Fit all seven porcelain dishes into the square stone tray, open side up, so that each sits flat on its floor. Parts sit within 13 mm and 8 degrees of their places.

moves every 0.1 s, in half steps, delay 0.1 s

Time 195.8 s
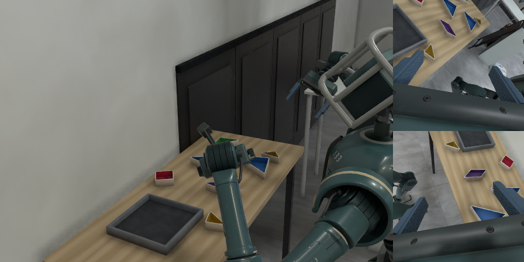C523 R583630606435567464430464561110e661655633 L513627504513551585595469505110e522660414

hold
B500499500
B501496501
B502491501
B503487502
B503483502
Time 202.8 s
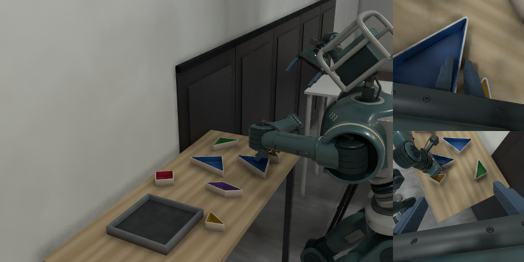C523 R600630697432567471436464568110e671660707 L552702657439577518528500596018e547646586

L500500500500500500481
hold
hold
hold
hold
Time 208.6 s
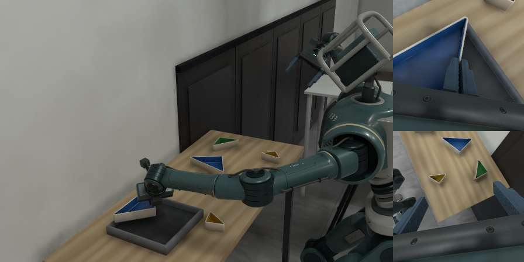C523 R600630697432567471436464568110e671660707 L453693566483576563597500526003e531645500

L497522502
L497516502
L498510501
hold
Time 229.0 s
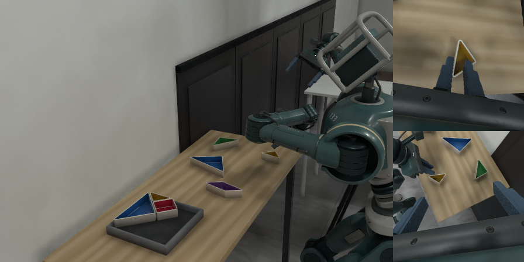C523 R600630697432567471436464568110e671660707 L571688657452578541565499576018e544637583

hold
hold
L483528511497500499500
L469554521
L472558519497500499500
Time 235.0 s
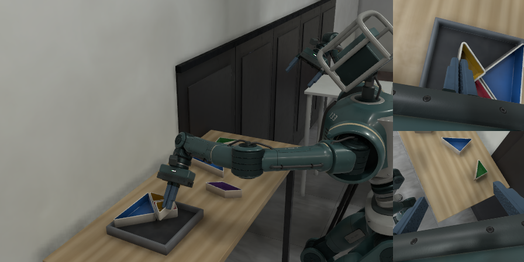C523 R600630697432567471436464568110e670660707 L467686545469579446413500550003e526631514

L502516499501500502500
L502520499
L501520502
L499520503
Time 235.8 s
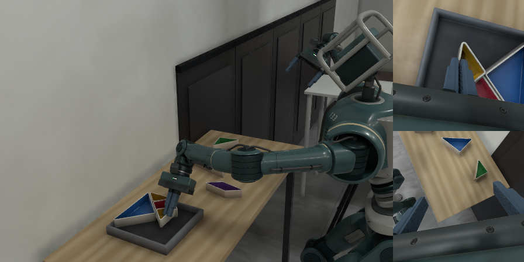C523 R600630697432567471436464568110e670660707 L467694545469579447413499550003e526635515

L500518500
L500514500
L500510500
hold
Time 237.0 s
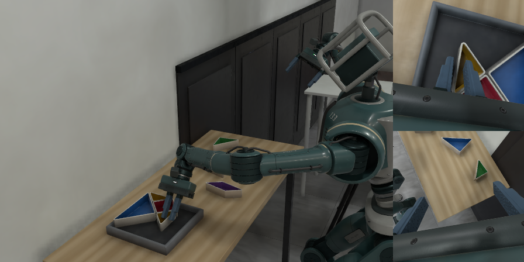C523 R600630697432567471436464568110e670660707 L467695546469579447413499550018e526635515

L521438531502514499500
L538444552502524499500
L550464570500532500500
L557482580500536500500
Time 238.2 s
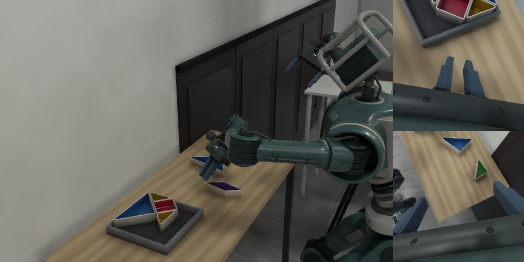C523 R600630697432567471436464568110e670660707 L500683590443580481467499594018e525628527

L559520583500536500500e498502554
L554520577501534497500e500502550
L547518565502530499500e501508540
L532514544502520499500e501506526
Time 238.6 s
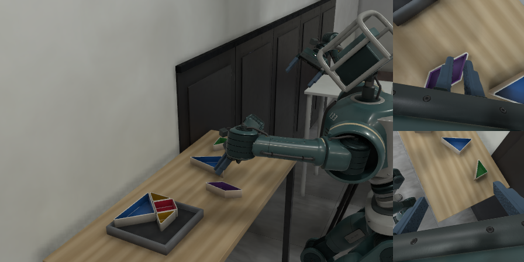C523 R600630697432567471436464568110e671660707 L511688606440580496491499600018e525629538

L515508519
L502502503500502500500
hold
L500500500
L492514498
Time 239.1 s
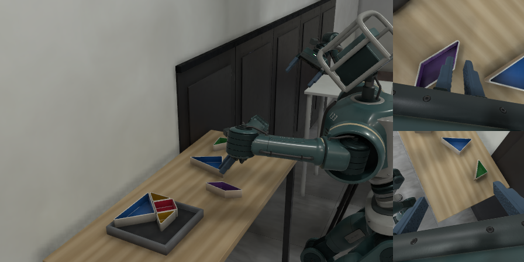C523 R600630697432567471436464568110e670660707 L513689608440580498496499600018e525629539

L477540494497500499500
L468552493
L475546495
L487534499
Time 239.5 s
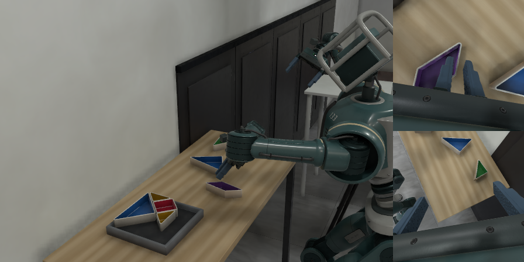C523 R600630697432567471436464568110e670660707 L509696607440580497495500600018e525634539

L494524499
L498514501
L498506501
hold
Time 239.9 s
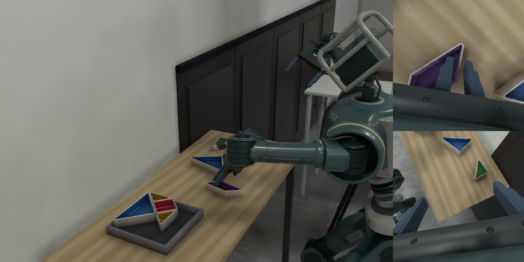C523 R600630697432567471436464568110e670660707 L507701607440580497495500600018e525636539

hold
L500500500500500500482
hold
hold
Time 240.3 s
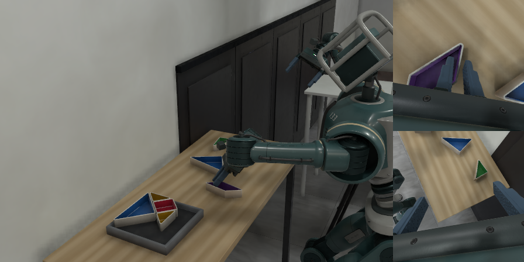C523 R600630697432567471436464568110e670660707 L507701607440580497495500600008e525636539

hold
hold
hold
L500490500
L500474500
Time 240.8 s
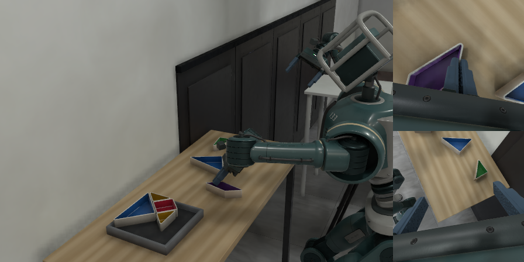C523 R600630697432567471436464568110e670660707 L507700607440580497495500600003e525636539

L500448500
L499424498
L499430498
L500462500
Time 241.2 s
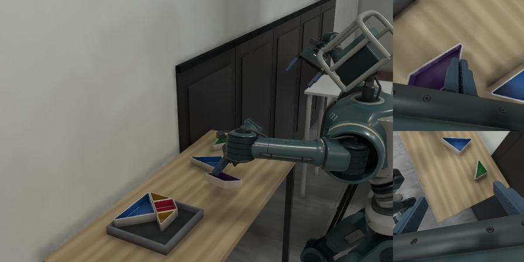C523 R600630697432567471436464568110e670660707 L507687607440580498496500600003e525629537

hold
hold
hold
L495496489500506500500e500490483
L489492476500514500500
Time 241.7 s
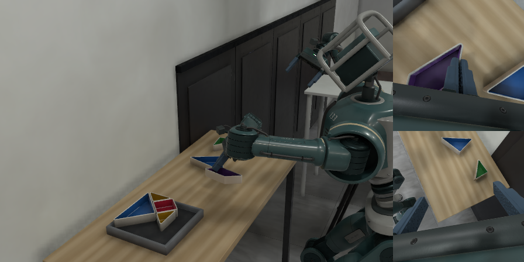C523 R600630697432567471436464568110e670660707 L507686607440580498496500600003e525628536

L480488460500526500500
L474486450500532500500
L471484443500536500500
L471486443500536500500
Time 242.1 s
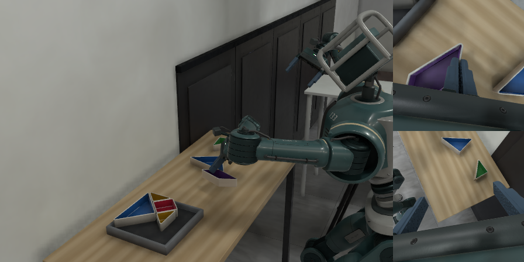C523 R600630697432567471436464568110e670660707 L503684598441580509515500599003e526627517

L471488443498536501500
L471490443498536501500
L472494441499536498500
L472496441499536498500e544508415
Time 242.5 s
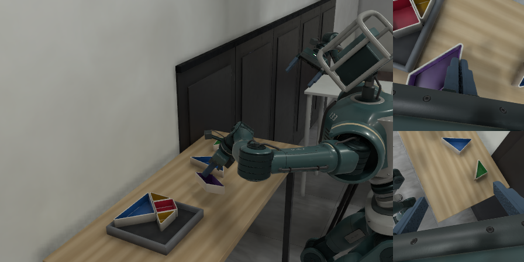C523 R600630697432567471436464568110e670660707 L497681586445580525541500591003e533628496

L471498443500536500500e546504425
L471500443498536501500e547510430
L472502441498536501500e542516445
L473504443499536498500
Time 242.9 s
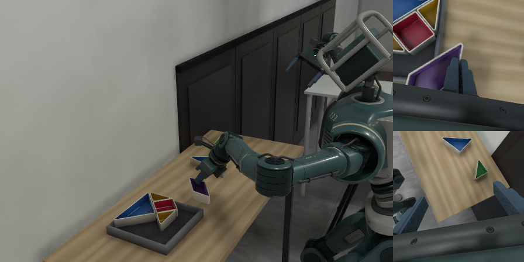C523 R600630697432567471436464568110e671660707 L490681574453580539563499578003e542631482

L472506441499538498500
L472508441498538501500
L475510442498538501500
L475512442500538500500
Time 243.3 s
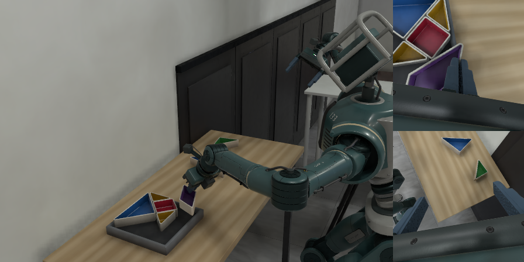C523 R600630697432567471436464568110e671660707 L485682562465579550581499558003e549634475

L473516443499538498500
L475516445500536500500
L479516451498532501500
L484512462498524501500
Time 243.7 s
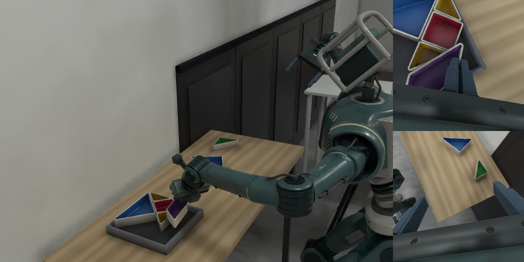C523 R600630697432567471436464568110e671660707 L479685550479579557594499535003e550636474

L491506480500514500500
L497502492500506500500
L500500500
hold
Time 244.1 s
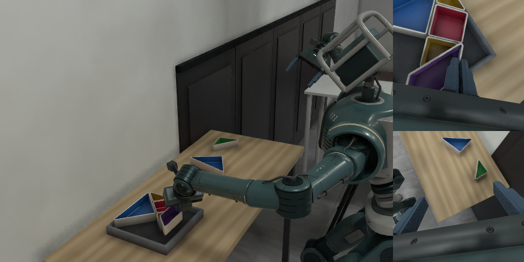C523 R600630697432567471436464568110e671660707 L477686546484579559596499527003e549636475

hold
hold
L501502502
L501508504501500502500
L501516504
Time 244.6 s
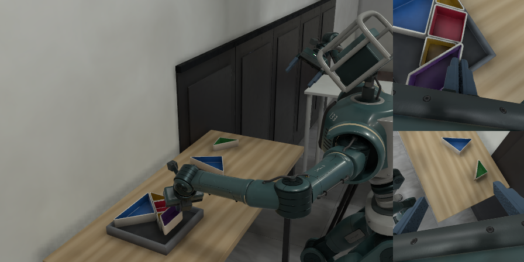C523 R600630697432567471436464568110e671660707 L477687547484579559596500527003e549637475

L501520502
L498520501
L495518503
L495518503
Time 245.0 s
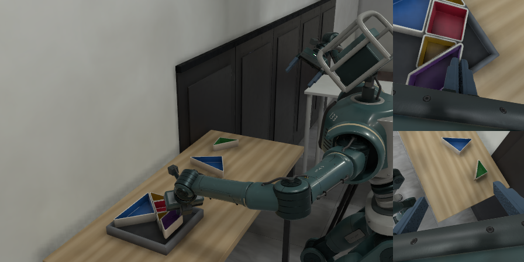C523 R600630697432567471436464568110e671660707 L477691548484579559596500527003e548638475

L498518501
L502518499
L502516499
L502514499
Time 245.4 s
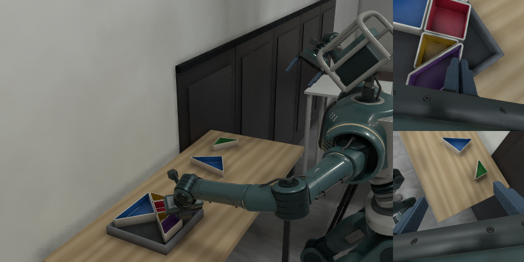C523 R600630697432567471436464568110e671660707 L477695548484579559596500527003e548639476

L500510500
L500506500
hold
hold
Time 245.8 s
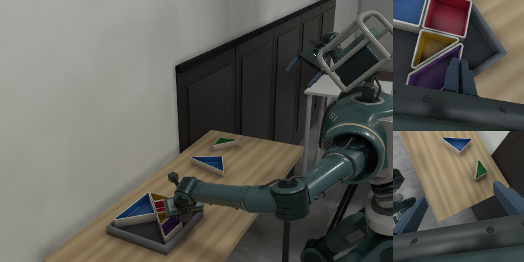C523 R600630697432567471436464568110e671660707 L477696548484579559596500527003e548639476

L500500500500500500515
hold
hold
hold
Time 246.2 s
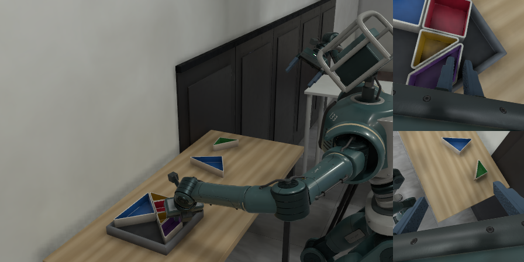C523 R600630697432567471436464568110e671660707 L477696548484579559596500527018e548639476

L500488500
Re502500499 L500468500e503484498
L499446498
L499436498
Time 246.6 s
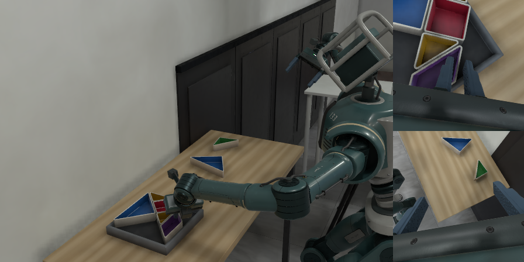C523 R600630697432567471436464568110e671660707 L477690548483579559596500527018e548636475

L500448500
L500472500
hold
L500500500
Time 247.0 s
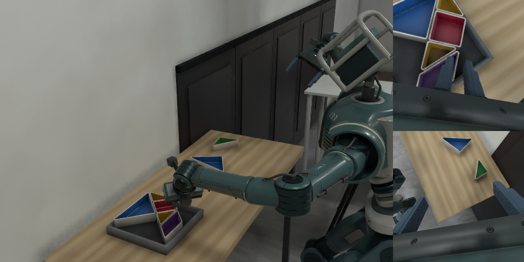C523 R600630697432567471436464568110e671660707 L477683547484579559596500527018e549635475

hold
B500499500
B499494500
B499487500
B498480500
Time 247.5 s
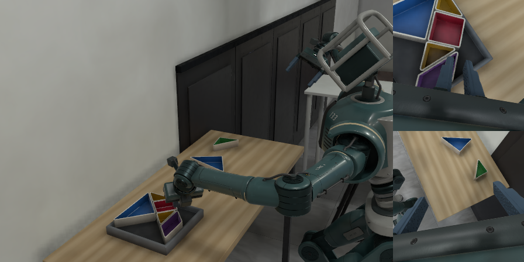C523 R601629699432567471436464568110e672660709 L478683549484579560596500527018e550635477

B498475500
B497470500
B497467500
B496465500
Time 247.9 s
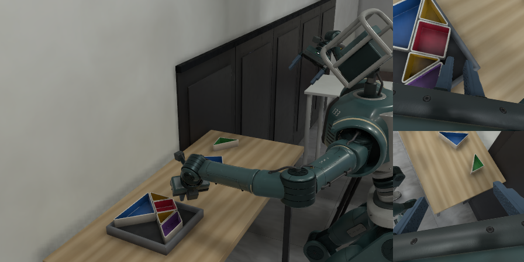C523 R607630710432567471436464568110e678660720 L484683560484579559596500527018e556635488

B496465500
B497466500
B497468500
B497471500
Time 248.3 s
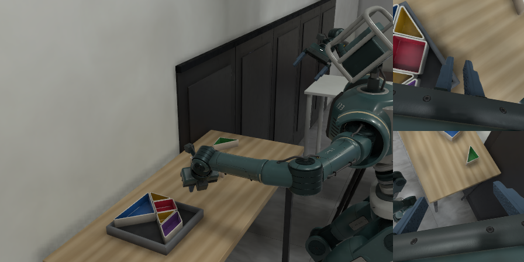C523 R614630723432567471436464568110e685660733 L491683573484579559596500527018e563635500

L500500500500498500500 B498476500
B499482500
L499502498 B499489500
hold
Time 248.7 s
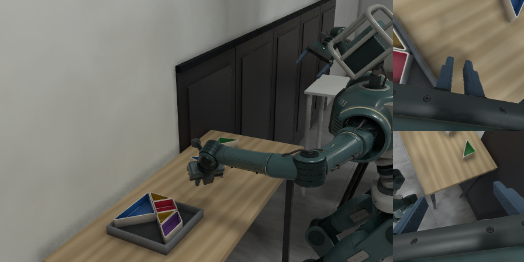C523 R618630730432567471436464568110e689660740 L495683580483579559596500528018e567635507

hold
hold
hold
hold
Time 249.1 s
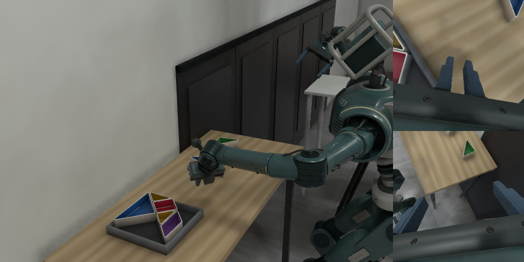C523 R618630730432567471436464568110e689660740 L495683580483579559596500527018e567635507

hold
hold
L506496523500496500500
L513492547501490502500
L520488579501484502500
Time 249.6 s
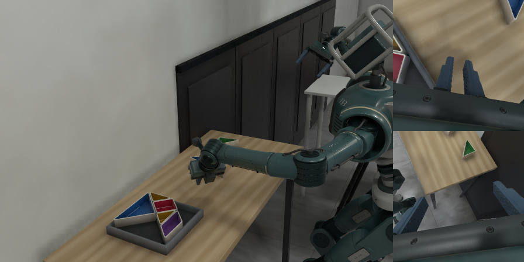C523 R618630730432567471436464568110e689660740 L496683585481579559595500531018e566635508

L525486597503480501500
L525486609503478501500
L526486610504476502500e463476545
L528488609504476502500e462470550
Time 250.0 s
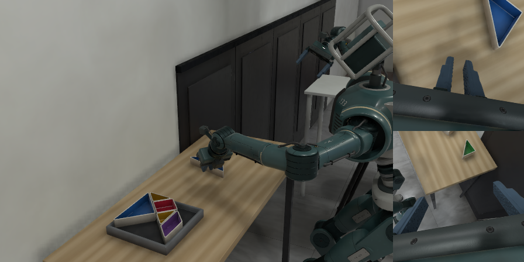C523 R618630730432567471436464568110e689660740 L502680606472578556589500545018e560632515

L530490608503478501500
L528494609503478501500
L528496609503476501500
L528498609506476501500
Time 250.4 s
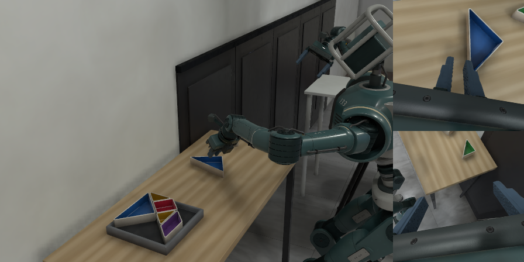C523 R618630730432567471436464568110e689660740 L508679629463577552581500559018e551627530

L527498607506476501500e463482602
L527500607503476501500
L528502609503476501500
L527506607503478501500
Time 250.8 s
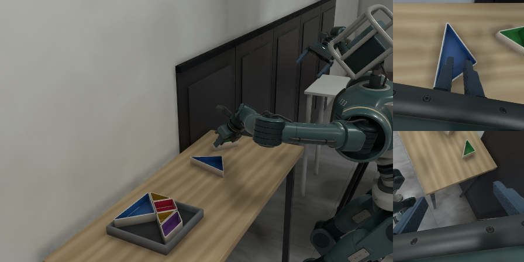C523 R618630730432567471436464568110e689660740 L514679652454576546570499572018e544624554

L527508607504478502500e494502623
L529510606502478503500e504502628
L529510606501478502500e516506630
L529512606503478501500
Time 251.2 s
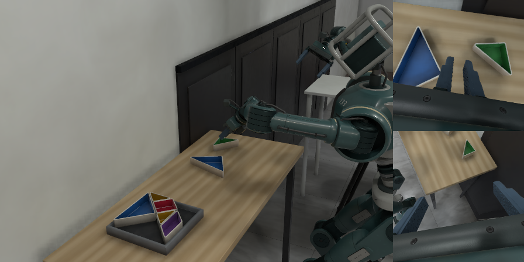C523 R618630730432567471436464568110e689660740 L520681674446575539558499582018e545625580

L529514606504478502500
L529516606502478503500
L529518603501478502500
L526518589501482502500
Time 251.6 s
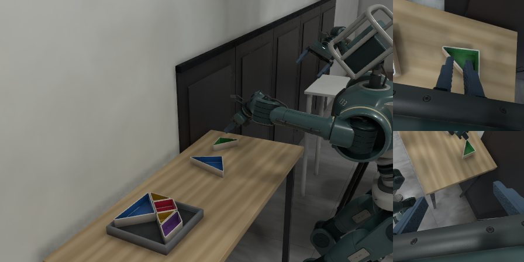C523 R618630730432567471436464568110e689660740 L526684697439574530543499590018e556631607

L518514570501486502500
L510508539501492502500
hold
L497500499500500500500
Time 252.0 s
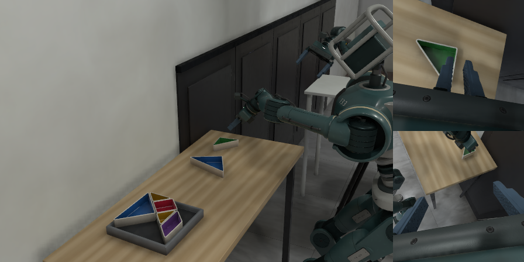C523 R618630730432567471436464568110e689660740 L529686706437573526537499593018e565635618

hold
hold
L483534504
L468562507497500499500
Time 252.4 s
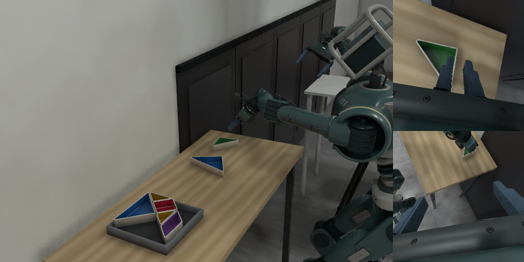C523 R618630730432567471436464568110e689660740 L527688707437573526537499593018e565636619

L471564507
L482542505
L492528503
L496518501
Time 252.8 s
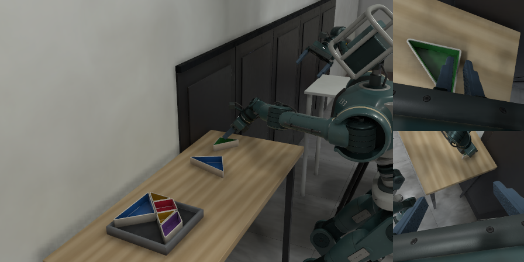C523 R618630730432567471436464568110e689660740 L523699708437574525537500593018e568643622

L498510501
hold
hold
L502500499500500500482
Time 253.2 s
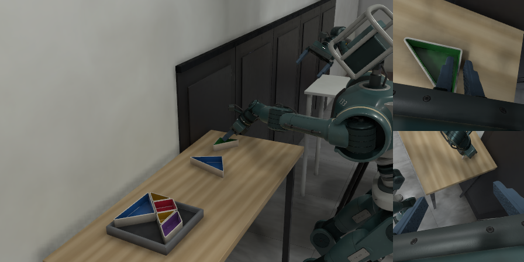C523 R618630730432567471436464568110e689660740 L522700708437574525537500593018e569644622

hold
hold
hold
hold
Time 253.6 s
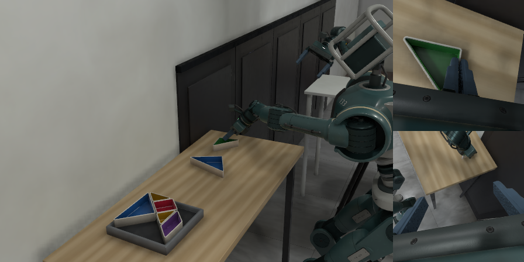C523 R618630730432567471436464568110e689660740 L523700708437574525537500593003e569644622

hold
L500496500
L498482501
L498462501
L500436500
L499422498
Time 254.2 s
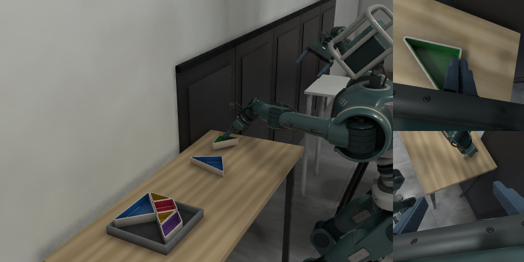C523 R618630730432567471436464568110e689660740 L523695708437574525537500593003e567640621

L499444498
hold
hold
hold
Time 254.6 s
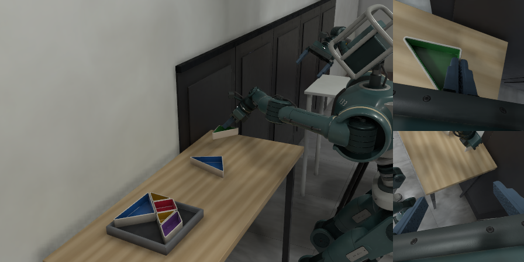C523 R618630730432567471436464568110e689660740 L523685708437574525537500593003e567636620

hold
B500504500
B501510500
B502517500
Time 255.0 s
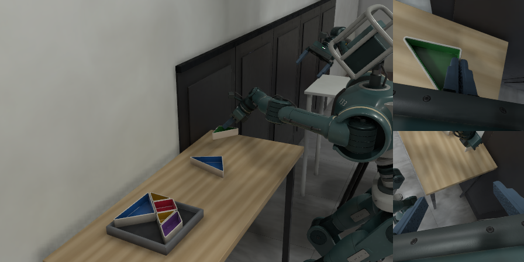C523 R618630729432567471436464568110e688660738 L522686707437574525537500593003e566636619

B503522500
B503527500
B503532500
B503535500
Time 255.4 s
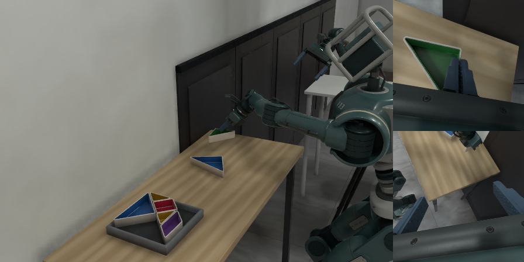C523 R612630719432567471436464568110e683660729 L516686697437574525537500593003e560636609

B504536500
B504535500
B504533500
B503530500
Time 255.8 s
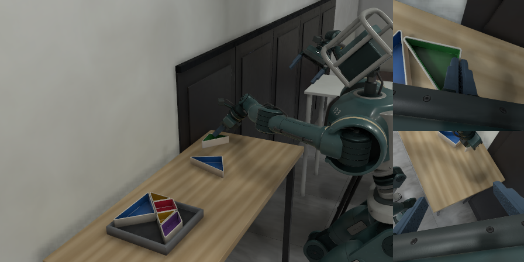C523 R605630706432567471436464568110e675660716 L509686684437574525537500593003e553636596

B503526500
B502521500
B501514500
B501508500
